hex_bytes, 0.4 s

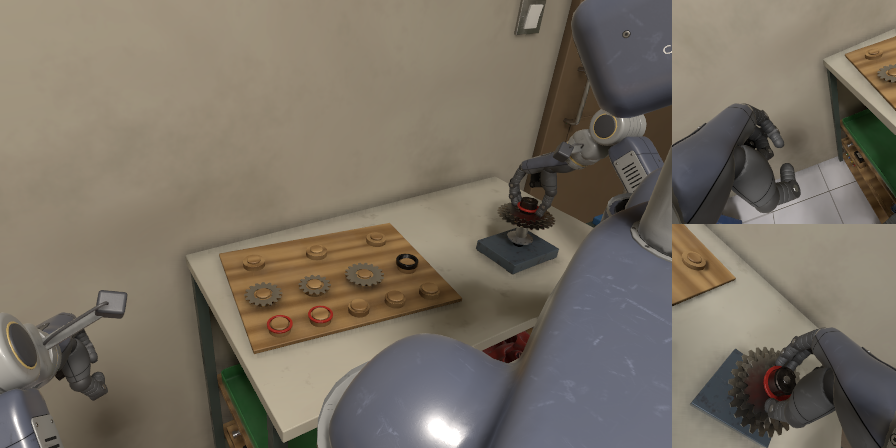R 425 478 922, -1 100 2, -56 -2 83, 41, tips 15 19 125, 24 74 126, 7 74 125, -10 43 56, -22 42 51. L -285 492 446, 21 94 26, 54 11 -84, 11, tips 17 -28 107, 18 -65 108, 6 -44 74, -10 -40 66, -21 -39 60. Base. Camera 1405, 2 51 86, 100 -4 0

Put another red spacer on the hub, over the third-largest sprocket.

8008008008008008006C67FE7A48018018628018008578028007EC82C7FD7F8818800800800800800800E18800800800800800800800800800800800800800800800800800800
